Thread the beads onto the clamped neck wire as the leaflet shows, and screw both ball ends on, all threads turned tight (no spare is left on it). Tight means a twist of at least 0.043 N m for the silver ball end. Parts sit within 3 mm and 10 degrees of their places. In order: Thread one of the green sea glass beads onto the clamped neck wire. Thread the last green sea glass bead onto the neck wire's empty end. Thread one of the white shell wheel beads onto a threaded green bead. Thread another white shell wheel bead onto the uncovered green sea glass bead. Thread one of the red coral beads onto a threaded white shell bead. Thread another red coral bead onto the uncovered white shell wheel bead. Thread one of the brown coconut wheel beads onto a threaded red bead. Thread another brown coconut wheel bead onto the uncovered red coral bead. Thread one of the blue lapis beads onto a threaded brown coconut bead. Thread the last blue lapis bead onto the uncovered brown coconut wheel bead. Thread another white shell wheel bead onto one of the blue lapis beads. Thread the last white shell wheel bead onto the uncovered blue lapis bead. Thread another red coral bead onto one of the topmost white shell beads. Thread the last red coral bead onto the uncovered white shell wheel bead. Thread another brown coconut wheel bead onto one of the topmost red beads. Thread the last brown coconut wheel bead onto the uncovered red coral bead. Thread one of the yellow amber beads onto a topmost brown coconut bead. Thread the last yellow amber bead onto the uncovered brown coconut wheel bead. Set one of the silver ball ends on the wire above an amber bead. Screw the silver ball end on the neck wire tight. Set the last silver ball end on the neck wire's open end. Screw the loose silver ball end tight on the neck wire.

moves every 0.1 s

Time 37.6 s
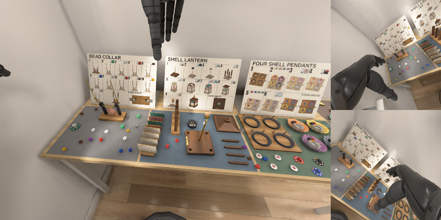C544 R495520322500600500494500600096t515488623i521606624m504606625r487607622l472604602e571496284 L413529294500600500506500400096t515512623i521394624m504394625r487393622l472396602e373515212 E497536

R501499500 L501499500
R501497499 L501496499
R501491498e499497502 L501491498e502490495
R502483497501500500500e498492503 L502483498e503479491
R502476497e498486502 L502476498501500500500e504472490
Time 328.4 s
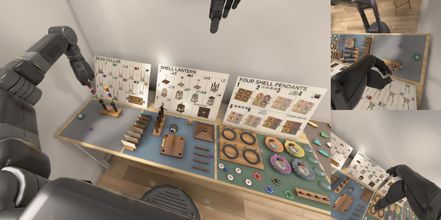C550 R528519336500600500525500597096t515488623i521606624m504606625r487607622l472604602e587502276 L391600385476587544457450576008t515465624i524442625m506442625r490457556l478458551e395553310 E515549

Lt501500500i500499500m500499500r500501500
L502499499500498500500t500501500i500498500m500498500r500501500
L501499499500494500500t500501500i500498500m500497500
L502499500500475500500t500502499i500497500m500497500
L504498502500454501500i500497500
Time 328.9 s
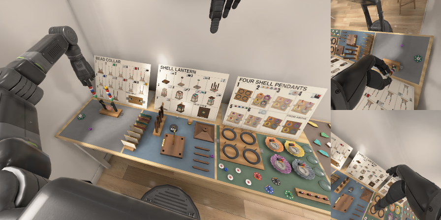C550 R528519336500600500525500597096t515488623i521606624m504606625r487607622l472604602e587502276 L391600386470587539447450569013t516467624i524439626m506439625r490458556l478458551e396553311 E515549

L504498503500442501500t500502500
L503498503500440500500t500501500
L501498503501440500500i500499500m500499500r500501504l500501504
L501498503500440500500t499500500l500501503
L500498504500440500500i499500500r500501507l501502506e508494505
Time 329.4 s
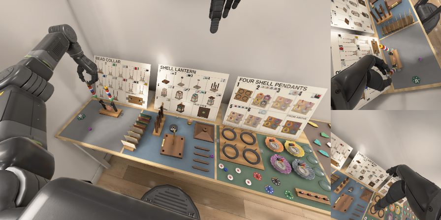C550 R528519336500600500525500597096t515488623i521606624m504606625r487607622l472604602e586502276 L391600386451587492414450488017t516469624i524437626m506438625r490459559l478459554e402554315 E515549

L499498504500440501500r500501505l501501503
L497498503500439501500r500501505l500500503
L497499502501441501500r500500502l500500502
L496499500501441501500r500500502
L496498499500439500500
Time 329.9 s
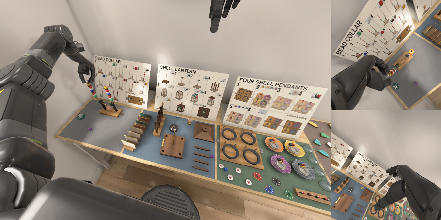C550 R528519336500600500525500597096t515488623i521606624m504606625r487607622l472604602e586502276 L391600387482586453469450419017t515469624i523437626m506437625r490460565l478460558e401553315 E515549

L495498499500440500500l501500501
L496498498500440500500
L496498497500440500500e487501489
L497498495500440500500e486500489
L497498495500439500500e488499490
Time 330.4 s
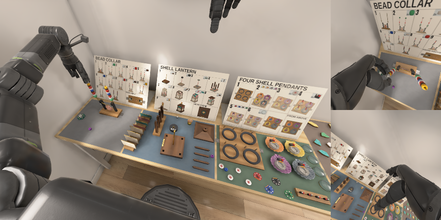C550 R528519336500600500525500597096t515488623i521606624m504606625r487607622l472604602e587502276 L390600386532586461555450433017t515469624i523437626m506437625r490460566l479460559e395553310 E515549

L498499494500439500500
L499499494500439500500
L501499494500440500500
L501498494500439500500
L502498493499439500500
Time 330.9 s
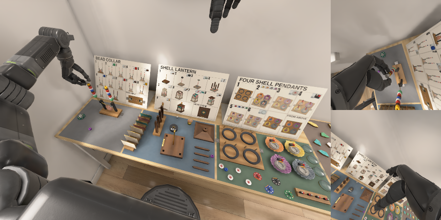C550 R528519336500600500525500597096t515488623i521606624m504606625r487607622l472604602e587502276 L390600386549587510585450516017t515469624i523437626m506437625r490460566l479460559e391555306 E515549

L503498494499439500500e502500502
L504499495500444500500e502500502
L503498496500464500500
L502499497500485500500
hold
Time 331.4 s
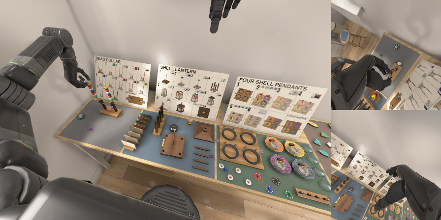C550 R528519336500600500525500597096t515488623i521606624m504606625r487607622l472604602e586502276 L390600385529587541551450570017t515469624i523437626m506437625r490460566l479460559e391555306 E515549

L501498499500500500500
Lt500498501i500503500m500502501
L501498499500501500500t500496501i500505500m500504501
L500499499500502500500t500496500i500506500m500505500
L500499499500502500500t500494500i500504500m500506500
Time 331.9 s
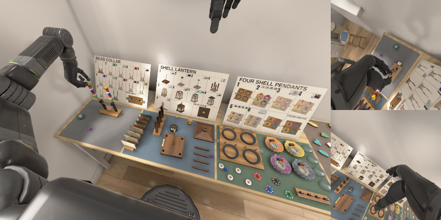C550 R528519336500600500525500597096t515488623i521606624m504606625r487607622l472604602e587502276 L390600385530587540551450570012t515467625i524440626m506440626r490460566l479460559e391555307 E515549

L501498499500502500500t500495499i500503499m500503499
L501498499500503500500t501487496i499505498m500505497r500500498l500500499
L501499500500507500500t502481492i498509496m500508495r500500497l500500497
L499499501501525500500
L498498502501546500500t502481493i498510496m500509496r500500497
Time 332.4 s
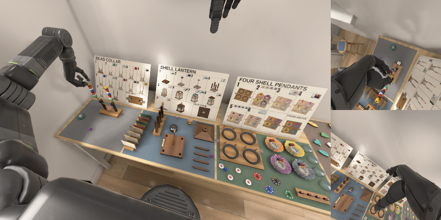C550 R528519336500600500525500597096t515488623i521606624m504606625r487607622l472604602e586502276 L390600386539587532567450555008t515465624i524441625m506442625r490460563l479460556e391555306 E515549

L498498503501557500500r500500497l501499498
L499498504500560500500l501499498
L500498505500560500500t502480493i498510497r500500497l501499498e505495504
L501498505501560500500t502479492m499509496l500500498e505493505
L502498504501561500500r500499497l500500498
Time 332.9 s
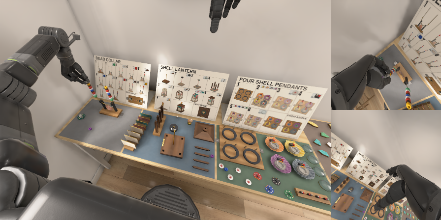C550 R528519336500600500525500597096t515488623i521606624m504606625r487607622l472604602e586502276 L390600386547586482581450469007t515465624i524443625m506442625r490460559l479459553e392553308 E515549

L504498504501560500500t503478492l500500498
L505498503501560500500
L505498502501560500500m500508497r500499498l500499499
L506498501500560500500
L506498500500561500500
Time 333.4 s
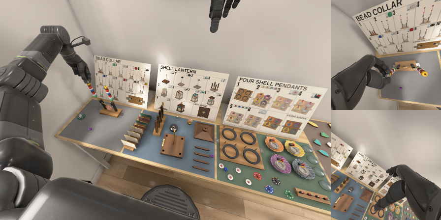C550 R528519336500600500525500597096t515488623i521606624m504606625r487607622l472604602e586502276 L390600387507586450512450415006t515465624i524443625m506444624r490458556l478459551e398553313 E515549

L507499499500560500500i498510496m500506498r499498499
L506499498501560500500
L506498496500561500500
L505499495500560500500e504497504
L505499494500561500500
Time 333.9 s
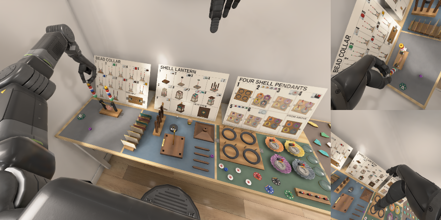C550 R528519336500600500525500597096t515488623i521606624m504606625r487607622l472604602e586502276 L391600387460587470431450447006t518465625i524442625m506445625r490457556l478458551e403553316 E515549

L504499493500560500500
L503499493500561500500m499507496
L501499493499561500500
L500499493499560500500
L499499493499560500500t496480492m500505497e491499494
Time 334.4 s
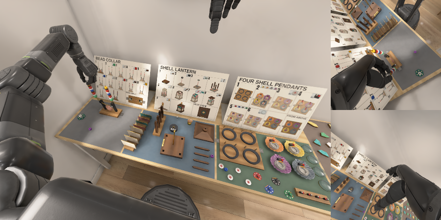C550 R528519336500600500525500597096t515488623i521606624m504606625r487607622l472604602e586502276 L391600386454586521421450535003t522462624i525442625m505447624r490457556l478458551e399554314 E515549

L498499493500560500500e487498491
L498499494500556500500t493484493i497512495e489500493
L499499495499537500500t490485494i497513495e494500494
hold
L501499497t488485494m501501498
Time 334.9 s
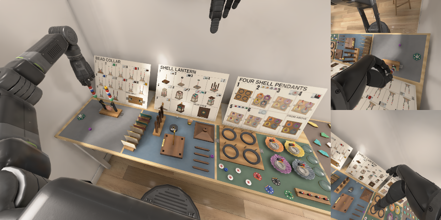C550 R528519336500600500525500597096t515488623i521606624m504606625r487607622l472604602e587502276 L391600386475587544458450575001t524460623i525440626m505449623r490457556l478458551e395553310 E515549

L501499497500500500500
Lt494490497i497511497m500501499
Lt496496499i499504499m500501500
Lt500501500i499500500m500499500
Li500499500m500498500
L500499498t499501500i500498500m500497500
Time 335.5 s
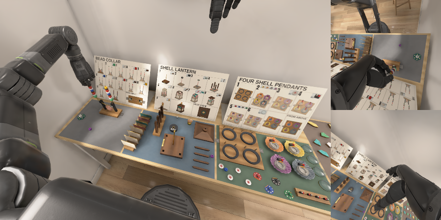C550 R528519336500600500525500597096t515488623i521606624m504606625r487607622l472604602e586502276 L391600386476587544458450576004t526463624i525439626m505448623r490457556l478458551e395553310 E515549

Lt499501499i500497499m500497500
Lt497506500i500494499m500491501r500501501l500501501
Lt493509500i499494500m501486502r500501502l500502504
Lt491510501i499498500m501485502r500502506l500501503
Lt493505501m501492502r500501504l501502503
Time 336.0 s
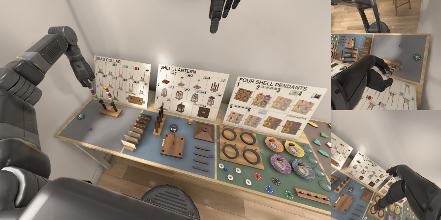C550 R528519336500600500525500597096t515488623i521606624m504606625r487607622l472604602e586502276 L391600385475587543457450575022t519471624i524433625m506435625r490458558l478460554e395553310 E515549

Lm500499501r501503504l501501504
Lm500502500r500502504l501501504
L501497499500499500500t499499500
L501495499500493500500r500500502
L502494499500484500500r500499501l500500501
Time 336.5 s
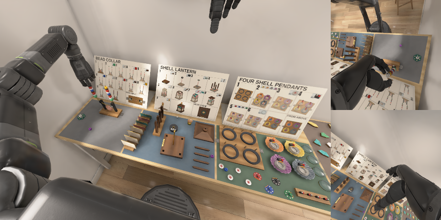C550 R528519336500600500525500597096t515488623i521606624m504606625r487607622l472604602e587502276 L391599385473587542453450573023t515472624i524434625m506434625r490461564l479461559e395553310 E515549

L503492500500470500500r500499501
L504490502500460500500r500499501
L504490503500455500500
L503491503500453501500r500500501
L502492502500453501500
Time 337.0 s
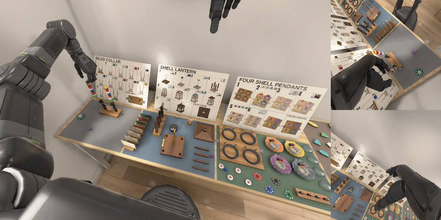C550 R528519336500600500525500597096t515488623i521606624m504606625r487607622l472604602e586502276 L391596386452587512416450522023t515472624i524434625m506434625r490460566l478461559e400552314 E515549

L501492502501453500500
L500493502501453500500
L499493502500453500500e507493505
L500494502500453500500e505494504
L499495502501453500500e499496499
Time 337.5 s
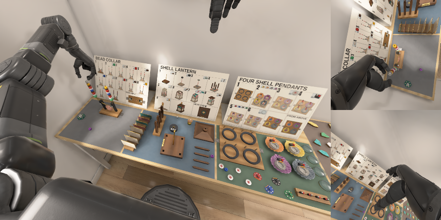C550 R528519336500600500525500597096t515488623i521606624m504606625r487607622l472604602e586502276 L391593386457587476424450459023t515472624i524434625m506434625r490460566l478461559e404549316 E515549

L498496501507453494500
L495495498515453489500
L494495495520454488500
L496496493522455490500
L499497494523457494500
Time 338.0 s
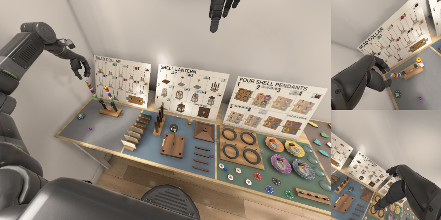C550 R528519335500600500525500597096t515488623i521606624m504606625r487607622l472604602e587502276 L390592386496598481483481403023t515472624i524434625m506434625r490460566l478461559e384554299 E515549

L502497494522459498500
L508497496517470499500
L513498497508486499500
L522500498
L534502497500501500500
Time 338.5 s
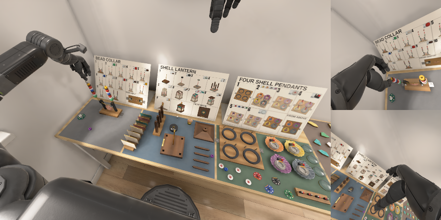C550 R528519336500600500525500597096t515488623i521606624m504606625r487607622l472604602e587502276 L397592386500600500517500402023t515472624i524434625m506434625r490460566l478461559e376555287 E515549

L545503496500503500500e505500509
L551504495e508501513
L555504495e511503517
L556507494e513505519
L556508494
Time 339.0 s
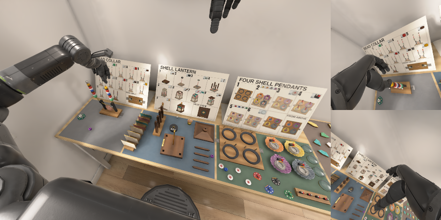C550 R528519336500600500525500597096t515488623i521606624m504606625r487607622l472604602e586502276 L423596384500600500515500401023t515472624i524434625m506434625r490460566l478461559e380556294 E515549

L556509494499499500500
L555510494500498500500
L554511493500496500500
L554512493500495500500
L555513493500494500500e531507527
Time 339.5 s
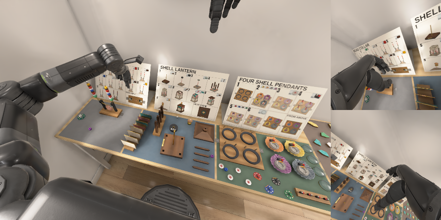C550 R528519336500600500525500597096t515488623i521606624m504606625r487607622l472604602e586502276 L451602381500600500521500402023t515472624i524434625m506434625r490460566l478461559e392561307 E515549

L553515493500493500500
L553515492500492500500
L552518492500491500500
L552520492500490500500
L550522492500489500500
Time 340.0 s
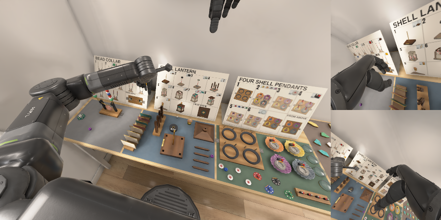C550 R528519336500600500525500597096t515488623i521606624m504606625r487607622l472604602e586502276 L478611378501600500536500407023t515472624i524434625m506434625r490460566l478461559e412567320 E515549

L550524491500488500500e551514516
L548526492500488501500e552513512
L547529492500488501500e554516508
L545531491500488500500e553519503
L543533491501488500500e552519499
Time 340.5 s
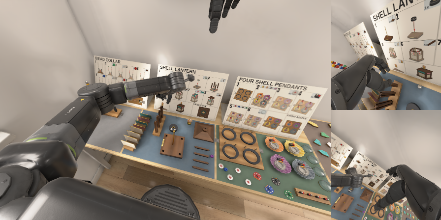C550 R528519336500600500525500597096t515488623i521606624m504606625r487607622l472604602e585502276 L502627374500600500556500417023t515472624i524434625m506434625r490460566l478461559e439575325 E515549

L540536491500488500500e550519494
L536537492500490500500e549518491
L531537493500492500500
L524535495501494500500
L515531496
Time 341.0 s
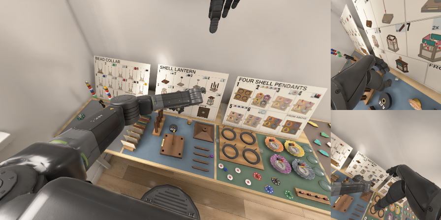C550 R528519336500600500525500597096t515488623i521606624m504606625r487607622l472604602e585502276 L517646371500600500568500426023t515472624i524434625m506434625r490460566l478461559e462584321 E515549

L507524497501498499500
L501517499
L497510499
L496505500
hold
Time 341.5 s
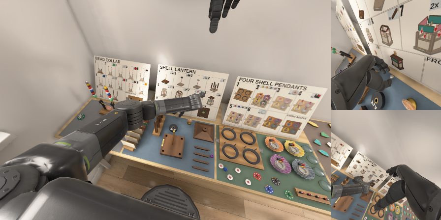C550 R528519336500600500525500597096t515488623i521606624m504606625r487607622l472604602e585502276 L518653371500600500568500427023t515472624i524434625m506434625r490460566l478461559e466588318 E515549

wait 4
L499499499
hold
hold
L499500499
L499505500
L500510500
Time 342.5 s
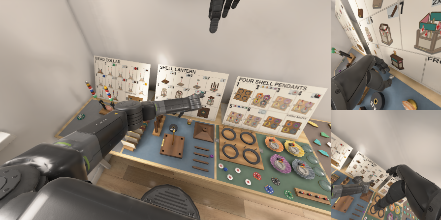C550 R528519336500600500525500597096t515488623i521606624m504606625r487607622l472604602e585502276 L518655371500600500568500427023t515472624i524434625m506434625r490460566l478461559e465589318 E515549

L501512499
L500510499
L500508499
L499506499
L499503499
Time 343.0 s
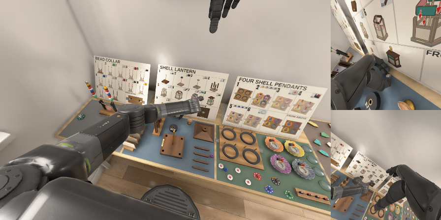C550 R528519336500600500525500597096t515488623i521606624m504606625r487607622l472604602e585502276 L518660371500600500568500427023t515472624i524434625m506434625r490460566l478461559e467591316 E515549

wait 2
Lt500497500i500502500m500502500
Lt500495500i500504500m500504500
Lt500495500i500504500m500504500
Lt500495500i500504500m500505500
Lt500495500i500504500m500505500
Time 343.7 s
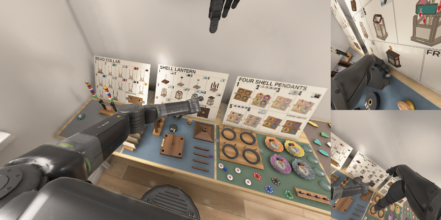C550 R528519336500600500525500597096t515488623i521606624m504606625r487607622l472604602e585502276 L518660371500600500568500427015t515468625i524438625m506438625r490460566l478461559e467591316 E515549

Lt500495500i500504500m500505500
Lt500495500i500505500m500505500
Lt500499499i500501500m501500500
Lt500494498i499502499m500501499r500500499
Lt500491497i499503499m500502498r500500497l501500497
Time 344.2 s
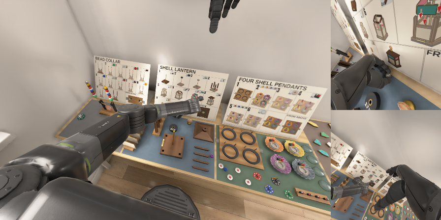C550 R528519336500600500525500597096t515488623i521606624m504606625r487607622l472604602e585502276 L518660371500600500568500427008t515465625i524441626m507441626r490460566l478461559e467591316 E515549

L500498499i499503499
L500492499t501493498i499504499m500504499r500500497
L499484500r500500497l501499497e496491506
L497471500500501500500
L493460501r500500497
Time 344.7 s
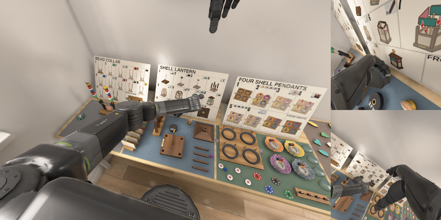C550 R528519336500600500525500597096t515488623i521606624m504606625r487607622l472604602e585502276 L517656371500600500568500427007t515464624i524441626m506442625r490460562l479461555e465588318 E515549

L485453502500502500500l500499498
L477449504500503500500
L470451505499504500500r500499498e462478514
L466455505499505501500e461478511
L461458506500504501500e458479507
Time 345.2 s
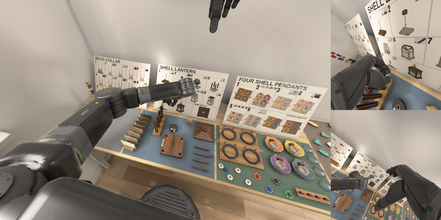C550 R528519336500600500525500597096t515488623i521606624m504606625r487607622l472604602e585502276 L505630374500600500564500423007t515464624i524441626m506442626r491460558l479459553e448578325 E515549

L459460506500504500500e458481504
L457464506500503500500r499499499l500499499e458481501
L455466505499503500500
L454467506500502500500
L453470505
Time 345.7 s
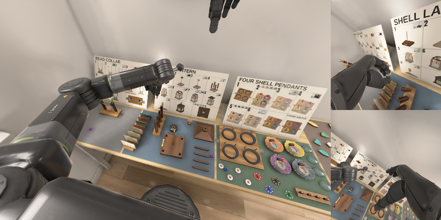C550 R528519336500600500525500597096t515488623i521606624m504606625r487607622l472604602e586502276 L483612377500600500559500419007t515464624i524441626m506442626r490459557l478458552e426569324 E515549

L452471505
L452472504500498500500
L450473504500496500500e465484487
L450475503499495501500
L448477502500493501500
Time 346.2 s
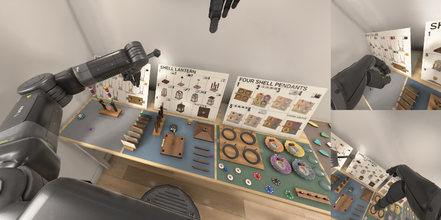C550 R528519336500600500525500597096t515488623i521606624m504606625r487607622l472604602e586502276 L457598379500600500563500422007t515464624i524441626m506442626r490459557l478458552e407562318 E515549

L448479501500491500500
L448484499500489500500
L447487499500488501500
L450495498500488501500e478494483
L455502497500488500500e481496484
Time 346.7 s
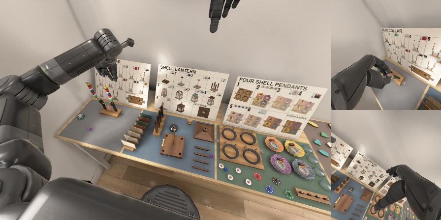C550 R528519336500600500525500597096t515488623i521606624m504606625r487607622l472604602e586502276 L430591380500600500576500435007t515464624i524441626m506442626r490459557l478458552e394558309 E515549

L464507497500491500500
L474508498500494501500
L484508498500497501500
L491505499
L497502499
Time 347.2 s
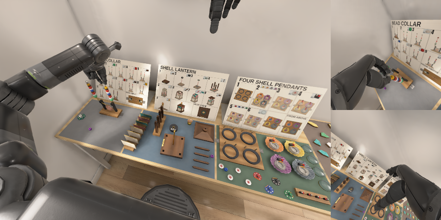C550 R528519336500600500525500597096t515488623i521606624m504606625r487607622l472604602e586502276 L418596379500600500582500443007t515464624i524441626m506442626r490459557l478458552e389559304 E515549

hold
L501499498
hold
Lt502494498m499504498r500499500
L501501498
L502503498
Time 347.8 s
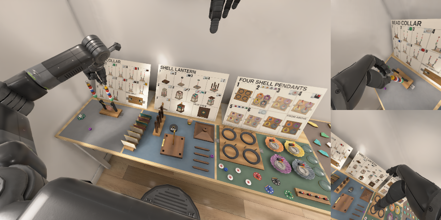C550 R528519336500600500525500597096t515488623i521606624m504606625r487607622l472604602e586502276 L417596379500600500582500443007t516464624i524441626m506443625r490458557l478458552e389559304 E515549

L502504498
L501504498
L501504498
L501503499
L501501499500507500500t500493498m501501499
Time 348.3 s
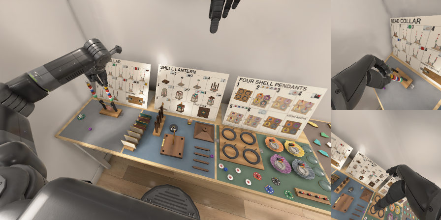C550 R528519336500600500525500597096t515488623i521606624m504606625r487607622l472604602e586502276 L418599379500600500582500443006t516464624i524441626m505444625r490458557l478458552e388560304 E515549

L500500499500515500500
L500499499501525499500
L500499499501532499500
L500499499500536500500
L500499499500537500500
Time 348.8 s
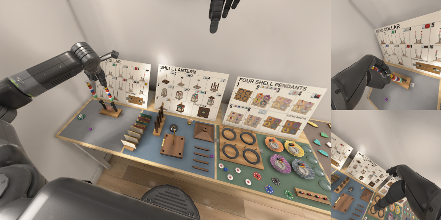C550 R528519336500600500525500597096t515488623i521606624m504606625r487607622l472604602e586502277 L418599379500600500549500413007t516464624i524442626m506443624r490458557l478458552e381559295 E515549

L500499499500537500500
L500499499501537499500
L500499499501537499500
L500499499500536500500
L500499500500536500500
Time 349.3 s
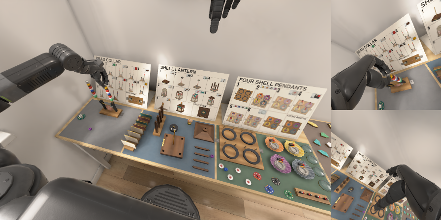C550 R528519336500600500525500597096t515488623i521606624m504606625r487607622l472604602e587502277 L417600379500600500486500401007t516464624i524441626m506443624r490458557l478458552e376557287 E515549

L500499500500537500500
L500499500501538500500e503500506
L500499500501537500500
L500499500501537500500
L500499500500537500500
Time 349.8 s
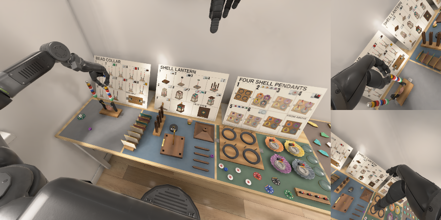C550 R528519336500600500525500597096t515488623i521606624m504606625r487607622l472604602e586502277 L417599379500600500429500429007t516464624i524441626m506443624r490458557l478458552e378557290 E515549

L500499500500538500500
L501499500500538500500
L501499499500537501500t499494499i499506498
L501499499500536501500e528498530
L501499499500531501500
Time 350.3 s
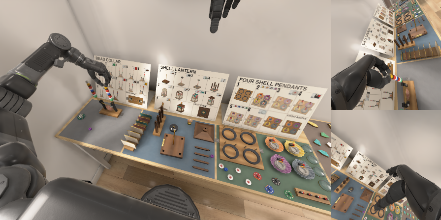C550 R528519336500600500525500597096t515488623i521606624m504606625r487607622l472604602e586502276 L417600379501600500401501487006t516463625i524441626m506443624r490458557l478458552e389560304 E515549

L501498499500523501500
L501499499499512501500
hold
L500499498
L500499498500500501500
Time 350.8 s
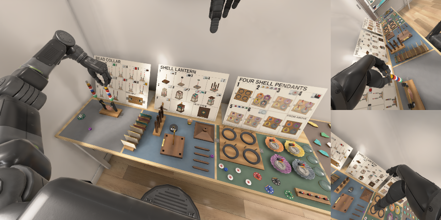C550 R528519336500600500525500597096t515488623i521606624m504606625r487607622l472604602e586502276 L417599379501600500400501508006t516463625i524441626m507442624r490458557l478458552e395559310 E515549

hold
Lt500496499i499504499m500501500
L501499498500499500500t500499500i500501500
Lt500501500i500499500m500499500
L502499499500498500500t500501500i500499500m500499500
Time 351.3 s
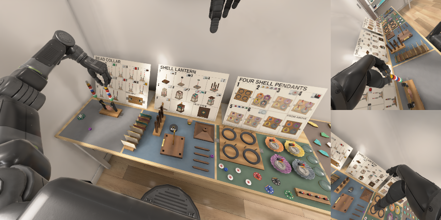C550 R528519336500600500525500597096t515488623i521606624m504606625r487607622l472604602e586502276 L417599379500600500400500507009t516465625i525440626m506442625r490458557l478458552e394559309 E515549

L502499499500495502500t500502500i500498500m500498500
L503499498499484510500t500502500i500497500m500497500
L504498498498473519500t500504500i500496500m500496500
L506498499496467524500t500504500m500498500r500500501l500501501
L506498501494466524500i499499499m500499500r500500503l500502503
